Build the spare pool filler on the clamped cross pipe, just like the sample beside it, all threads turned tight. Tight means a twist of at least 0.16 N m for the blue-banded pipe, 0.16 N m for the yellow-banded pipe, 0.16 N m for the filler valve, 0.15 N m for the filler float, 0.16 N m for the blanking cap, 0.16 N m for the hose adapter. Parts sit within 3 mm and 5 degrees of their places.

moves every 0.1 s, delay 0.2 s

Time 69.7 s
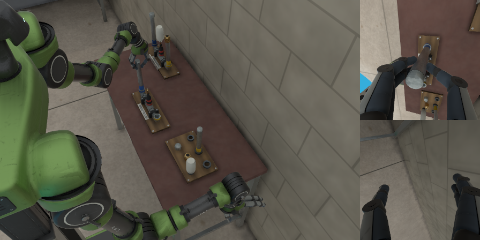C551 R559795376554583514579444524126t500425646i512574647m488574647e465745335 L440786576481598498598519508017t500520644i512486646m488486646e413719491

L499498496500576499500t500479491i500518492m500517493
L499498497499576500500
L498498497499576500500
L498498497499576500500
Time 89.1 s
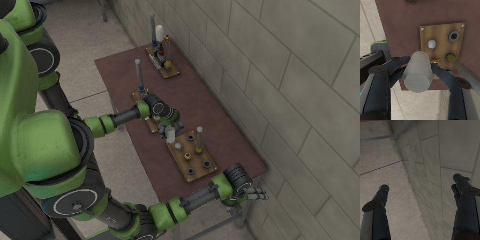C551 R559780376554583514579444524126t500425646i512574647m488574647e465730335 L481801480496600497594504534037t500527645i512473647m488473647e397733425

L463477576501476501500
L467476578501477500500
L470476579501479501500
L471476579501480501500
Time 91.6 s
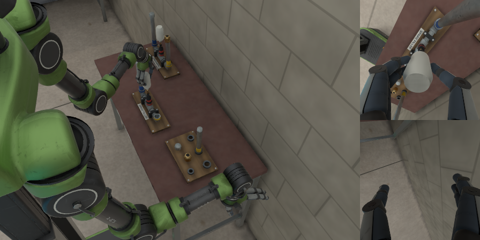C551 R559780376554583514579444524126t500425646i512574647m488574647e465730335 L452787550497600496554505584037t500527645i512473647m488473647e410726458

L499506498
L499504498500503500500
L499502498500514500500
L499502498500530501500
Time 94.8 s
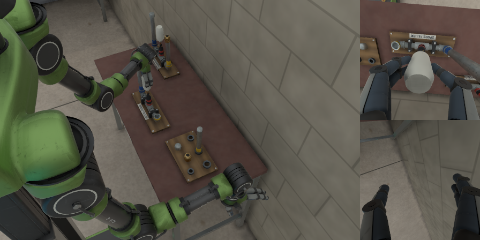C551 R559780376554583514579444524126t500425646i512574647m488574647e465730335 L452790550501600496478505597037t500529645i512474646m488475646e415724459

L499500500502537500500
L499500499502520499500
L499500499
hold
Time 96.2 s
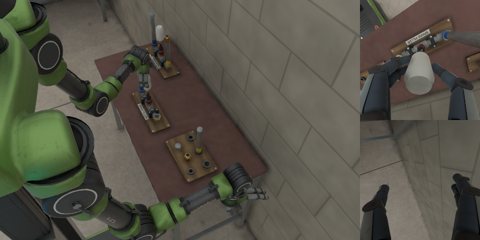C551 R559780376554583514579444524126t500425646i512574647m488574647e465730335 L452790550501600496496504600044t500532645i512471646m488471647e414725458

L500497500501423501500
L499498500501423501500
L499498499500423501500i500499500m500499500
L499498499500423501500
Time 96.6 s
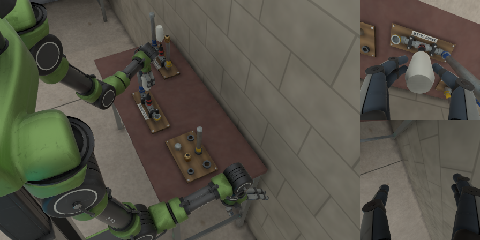C551 R559780376554583514579444524126t500425646i512574647m488574647e465730335 L452789550504600498424504565048t500533645i512468646m488468647e421719467

L499498498499423500500
L499498498499424500500
L498498498499424500500
L498497498499424501500
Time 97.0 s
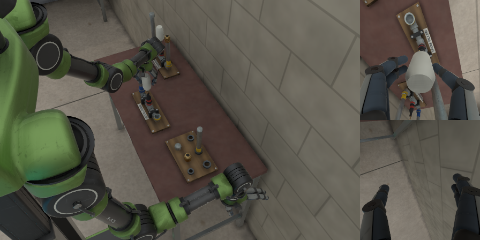C551 R559780376554583514579444524126t500425646i512574647m488574647e465730335 L453790550504600501401505485049t500533645i512467646m488467647e427708480

L498497498499424501500
L498497497499423500500
L498498497499423500500
L499498497499423499500
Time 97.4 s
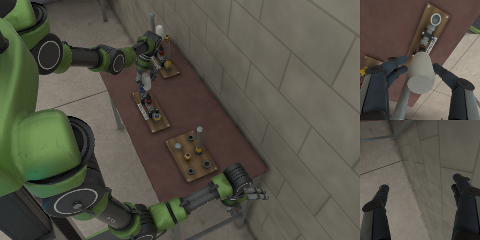C551 R559780376554583514579444524126t500425646i512574647m488574647e465730335 L453789550502600504445504416049t500534645i512467646m488467647e427699491

L499498497499423499500
L499498497499424499500
L499498497499424499500
L500498497499424499500
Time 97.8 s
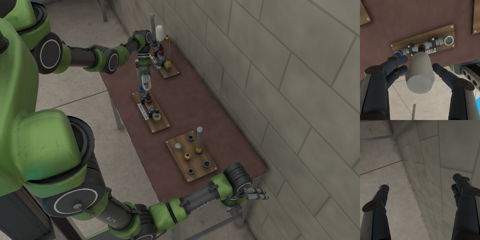C551 R559780376554583514579444524126t500425646i512574647m488574647e465730335 L453789550499600504527504404049t500534645i512467646m488467647e419706486

L500499497500423499500
L500499497500423499500
L499499498500423498500
L500498498500424498500
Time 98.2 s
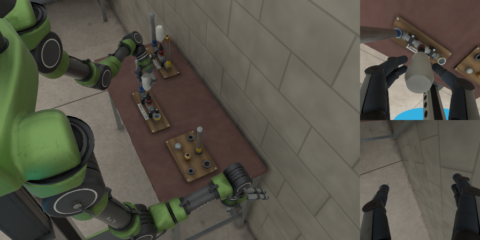C551 R559780376554583514579444524126t500425646i512574647m488574647e465730335 L452789550496600502590504457049t500534645i512467646m488467647e412718474

L500499498501424499500
L500499498501425499500
L501499499501433499500
L501498499502445499500
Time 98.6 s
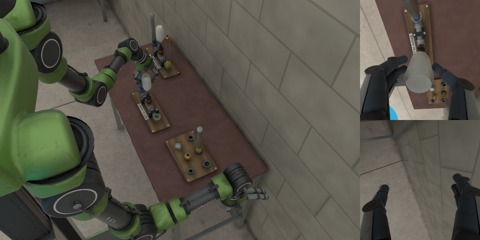C551 R559780376554583514579444524126t500425646i512574647m488574647e465730335 L452789550496600498592504539049t500534645i512467646m488467647e410725461

L502498500502464499500
L501499499501481499500
hold
hold
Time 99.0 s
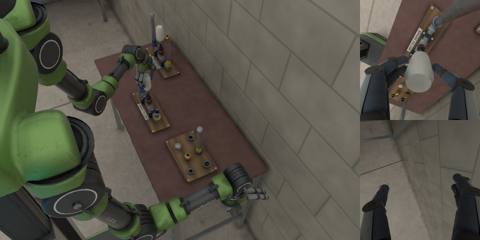C551 R559780376554583514579444524126t500425646i512574647m488574647e465730335 L452789550499600498555503583049t500534645i512467646m488467647e410726457

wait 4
L499499498
hold
hold
L499499498
hold
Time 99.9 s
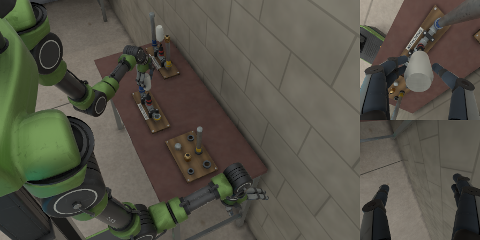C551 R559780376554583514579444524126t500425646i512574647m488574647e465730335 L452789550499600498552502585049t500534645i512467646m488467647e410726457

hold
Lt500496500i500505500m500505500
hold
Lt500496500m500505500
Lt500496500i500505500m500505500
Lt500496500i500505500m500505500
L499498499500502500500t500501500i500505500m500505500
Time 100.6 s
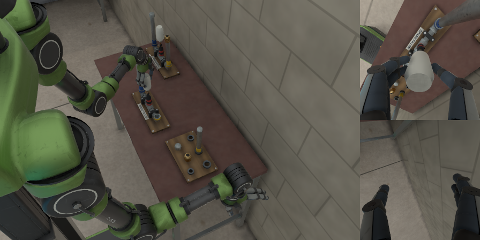C551 R559780376554583514579444524126t500425646i512574647m488574647e465730335 L452789550499600498552502585039t500529645i512472647m488473647e410726456

L499499498500514500500t500499500i500501500m500501500
L499499498500529501500t500494499i500504499m500504499
L499499498500548501500t500489497i500506498m500506498
L500499499500562501500t500488497i500507498m500507498
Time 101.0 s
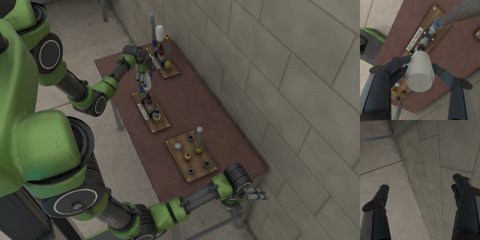C551 R559780376554583514579444524126t500425646i512574647m488574647e465730335 L452789550498600498562503578039t500530645i512474647m488474647e410726457

L499499499500571500500t500488497i500508498m500508498
L500499498500575499500m500507498
L499499498499577499500
L500499498499577499500
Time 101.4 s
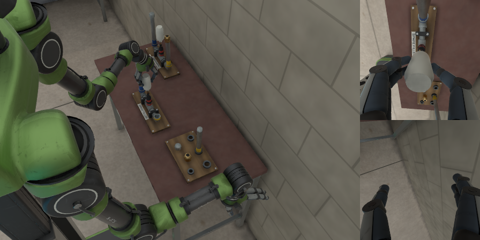C551 R559780376554583514579444524126t500425646i512574647m488574647e465730335 L452789550496600500598504518036t500528645i512474646m488475646e410723465

L499499498499577499500
L499499498499577499500
L499499498499577500500
L499498498499577500500
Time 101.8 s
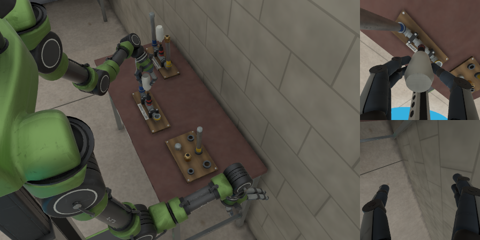C551 R559780376554583514579444524126t500425646i512574647m488574647e465730335 L452789550497600503578504438036t500528645i512474646m488475646e414714478

L499498498499577501500
L499498498499577501500
L499498498499577501500
L499498498500577501500
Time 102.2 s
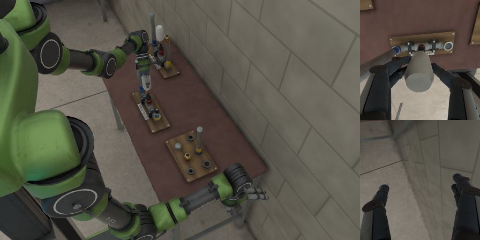C551 R559780376554583514579444524126t500425646i512574647m488574647e465730335 L452789550501600504505504400036t500528645i512475646m488475646e421703489

L499498498500577501500
L499499498500578502500
L499499498501578502500
L499499498501578502500
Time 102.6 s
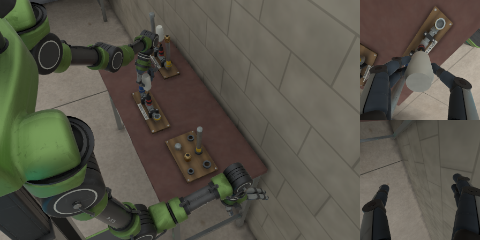C551 R559780376554583514579444524126t500425646i512574647m488574647e465730335 L452789550504600502429504430036t500528645i512475646m488475646e427701488

L499499498501577501500
L499499498501577501500
L499499498502577501500
L499499498502577501500
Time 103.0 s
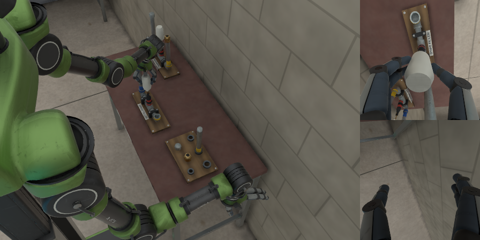C551 R559780376554583514579444524126t500425646i512574647m488574647e465730335 L452789550505600498402505518036t500528645i512474646m488475646e426712476

L499499498502577501500
L499499498502578500500
L499499498502578500500
L499499498502576500500
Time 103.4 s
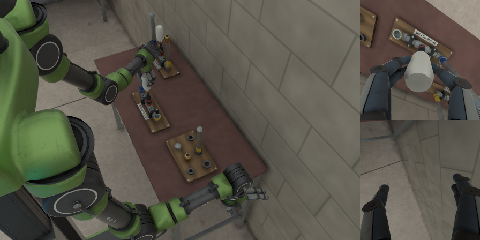C551 R559780376554583514580444524126t500425646i512574647m488574647e465730335 L452789550502600496440505580036t500528645i512475646m488475646e419722464

L499499499502567499500
L499499499502556499500
L499498499502537499500
hold
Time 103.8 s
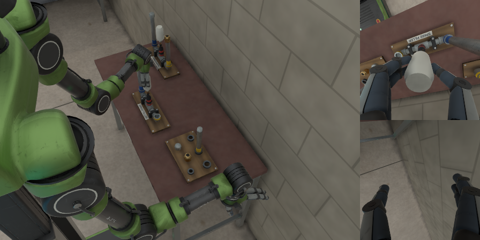C551 R559780376554583514580444524126t500425646i512574647m488574647e465730335 L452790550499600496512505599036t500528645i512475646m488475646e412726457

hold
hold
hold
hold
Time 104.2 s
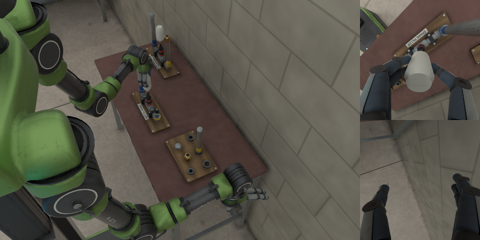C551 R559780376554583514580444524126t500425646i512574647m488574647e465730335 L452789550499600497529503596036t500528645i512475646m488475646e411726456

Lt500494499i500504499m500504499
L499499499500498500500t500501500i500501500m500501500
L499499499500486500500t500502500i500499500m500499500
L499499498500471500500t500503500i500497500m500497500
L500499498500452500500t500503500i500496500m500496500
L500499498500438500500t500503500i500495500m500496500
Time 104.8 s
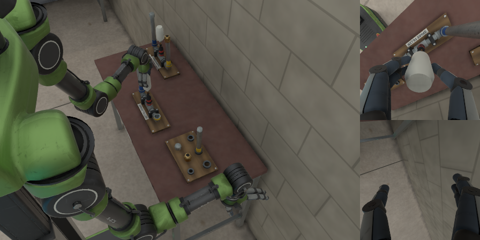C551 R559780376554583514579444524126t500425646i512574647m488574647e465730335 L452789550499600496518504598041t500531645i512473647m488473647e412726457

L500499499501428500500t500503500i500497500
L500498500501424501500
L500498500501423501500t500501500i500498500m500497500
L500498500501423501500
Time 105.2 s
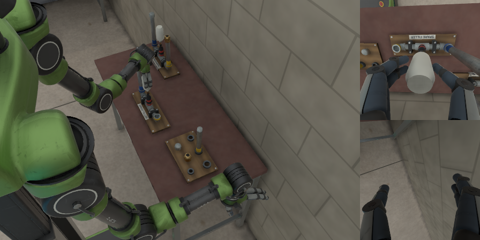C551 R559780376554583514579444524126t500425646i512574647m488574647e465730335 L452790550502600496448505585048t500534645i512469647m488470647e417723462

L499498500501424501500i500498500
L499498499500424501500
L498498499500424501500
L499498498499423501500
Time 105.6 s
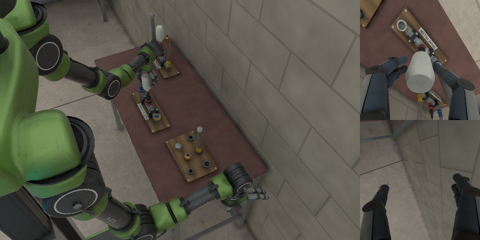C551 R559780376554583514579444524126t500425646i512574647m488574647e465730335 L452790550504600500402504517050t500534645i512467647m488467646e425714474

L499498498499423501500
L498497498499423501500
L498497497499424501500
L498497497499424500500
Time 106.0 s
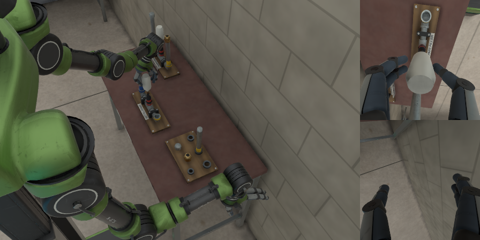C551 R559780376554583514579444524126t500425646i512574647m488574647e465730335 L453790550503600502422504437050t500534645i512467647m488467646e428701488

L498497497500423500500
L498498497500423500500
L498498497500423500500
L499498497500424499500
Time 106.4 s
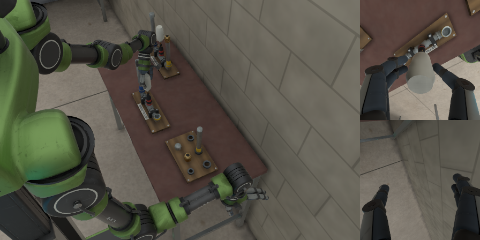C551 R559780376554583514579444524126t500425646i512574647m488574647e465730335 L452790550500600504496504400050t500534645i512467647m488467646e423701491

L500498497499424499500
L500499497499424498500
L500499497500423498500
L499499497500423499500
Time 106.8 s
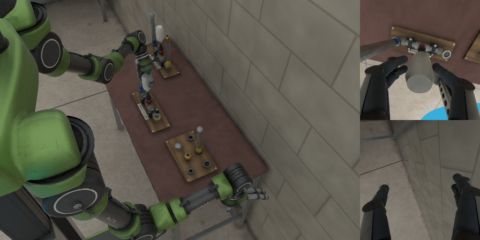C551 R559780376554583514579444524126t500425646i512574647m488574647e465730335 L453790550497600502579504439050t500534645i512467647m488467646e415712481

L500498497500423499500
L500498498500424499500
L500499498501424499500
L500499498501425499500
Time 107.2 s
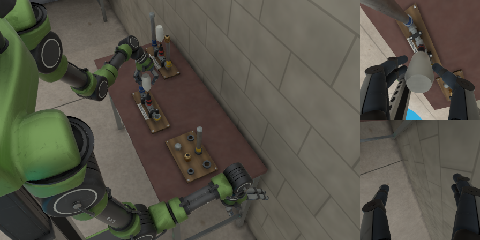C551 R559780376554583514579444524126t500425646i512574647m488574647e465730335 L452789550496600499600504509050t500534645i512467647m488467646e410722467

L501498499501433499500
L501498499502445499500
L501498500502464499500
hold
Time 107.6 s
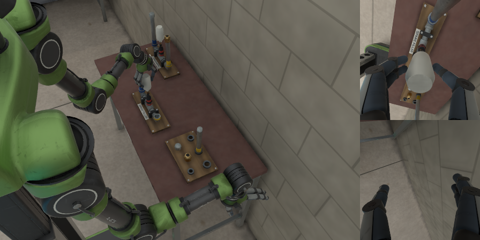C551 R559780376554583514579444524126t500425646i512574647m488574647e465730335 L452789550498600497566504575050t500534645i512467647m488467646e410726458

hold
L500499499500498500500
hold
hold
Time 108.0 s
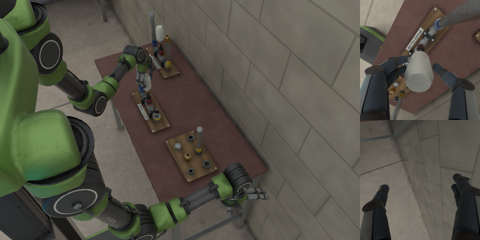C551 R559780376554583514579444524126t500425646i512574647m488574647e465730335 L452789550499600498552503585050t500534645i512467647m488467646e410726457

L500499498
Lt500496500i500505500m500505500
hold
Lt500496500i500505500m500505500
Lt500496500i500505500m500505500
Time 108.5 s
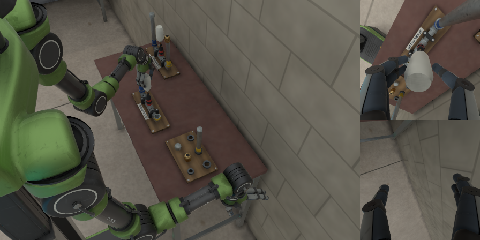C551 R559780376554583514579444524126t500425646i512574647m488574647e465730335 L453789550499600497552503585045t500532645i512470647m488470647e410726457

Lt500496500i500505500m500505500
Lt500499500i500501500m500505500
L499499499500507500500t500498500i500502500m500502500
L500499498500521500500t500493499i500505499m500504499
L500500498500539500500t500489497i500509498m500507498
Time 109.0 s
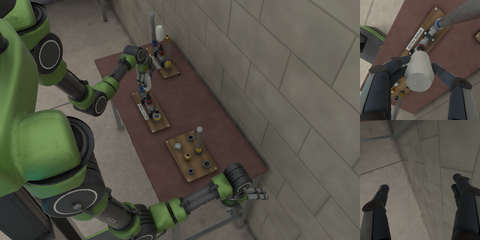C551 R559780376554583514579444524126t500425646i512574647m488574647e465730335 L452789550498600497553503584040t500530645i512473647m488474647e410726457

L500500498500556500500
L499500498500567500500t500489497i500510498m500509498
L499499498500574499500
L500499498500576499500
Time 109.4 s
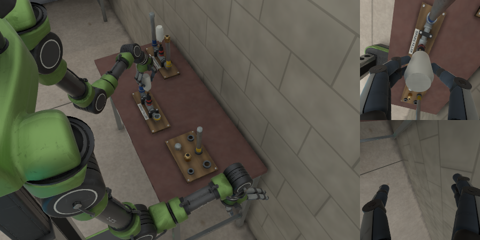C551 R559780376554583514579444524126t500425646i512574647m488574647e465730335 L452789550496600498588504547037t500528645i512474647m488475646e410725461

L500499499500577499500
L500499499499577499500
L500499499499577499500
L500499498499577500500
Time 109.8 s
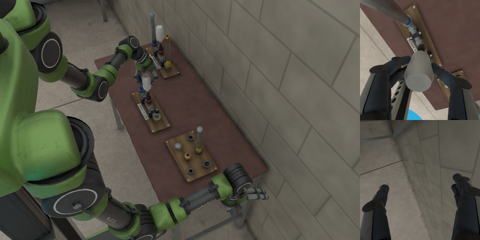C551 R559780376554583514579444524126t500425646i512574647m488574647e465730335 L452790550496600502594504466037t500528645i512474647m488475647e412718473

L500499498499577500500
L500499498499577500500
L500499498499577500500
L500499498499577501500
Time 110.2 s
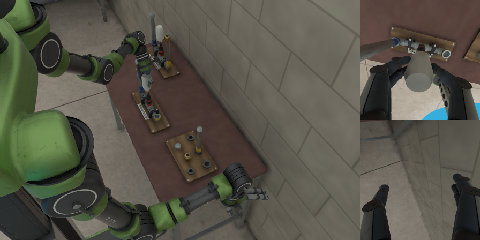C551 R559780376554583514579444524126t500425646i512574647m488574647e465730335 L452790550499600504536504407037t500528645i512474647m488475647e419707486

L500499498499577501500
L499499498500577501500
L499499498500578501500
L499499498501578501500
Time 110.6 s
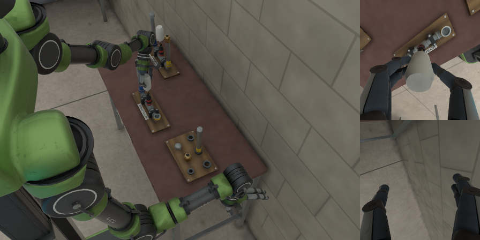C551 R559780376554583514579444524126t500425646i512574647m488574647e465730335 L452790550503600503454504411037t500529645i512475647m488475646e427698492

L500499498501578502500
L500499498501577502500
L500499498501577502500
L499499498501577501500
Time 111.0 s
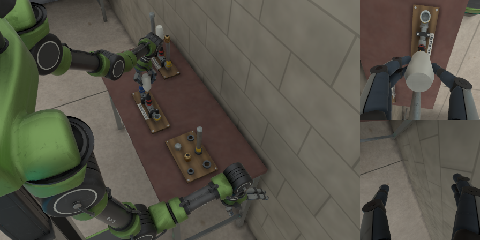C551 R559780376554583514579444524126t500425646i512574647m488574647e465730335 L452790550504600500403504476037t500529645i512475647m488476646e427707481

L499499498502578501500
L499499498502578500500
L499499498502578500500
L499500498502577500500
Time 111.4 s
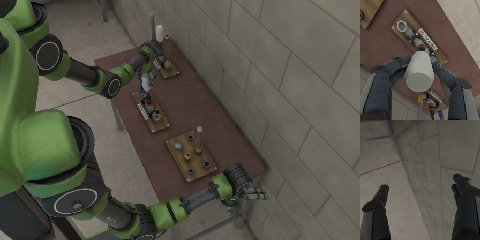C551 R559780376554583514580444524126t500425646i512574647m488574647e465730335 L452790550503600497418505557037t500529645i512475647m488476646e422719468

L500500498502577500500
L500499499503572500500
L500499499503563499500
L500499500503546499500
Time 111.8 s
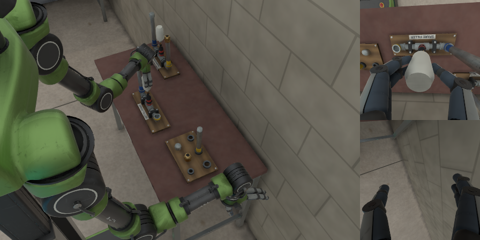C551 R559780376554583514579444524126t500425646i512574647m488574647e465730335 L452790550500600495488505599037t500529645i512475647m488476646e414725459

L499499500502528499500
hold
hold
hold
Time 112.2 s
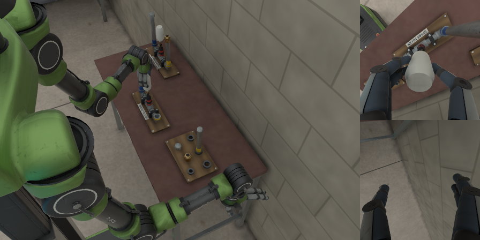C551 R559780376554583514579444524126t500425646i512574647m488574647e465730335 L452790550499600497529503596037t500529645i512475647m488476647e411726456

hold
Lt500491498i500506498m500505498
L500499499500498500500t500497500i500502500m500502500
L500499499500486500500t500501500i500499500m500499500
L499499498500470500500t500503500i500498500m500498500
L499500498500451500500t500504500i500497500m500497500
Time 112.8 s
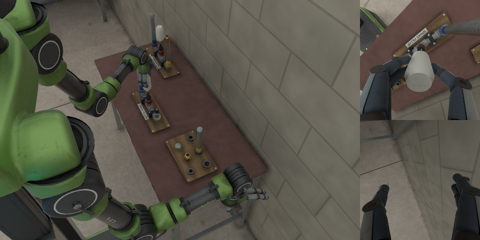C551 R559780376554583514579444524126t500425646i512574647m488574647e465730335 L452790550499600497528503596038t500529645i512473647m488474647e411726456

L499500498500437500500t500504500i500496500m500496500
L500499499501429500500t500504500i500495500m500494500
L500498500501425501500
L500498500501424501500t500501500m500497500
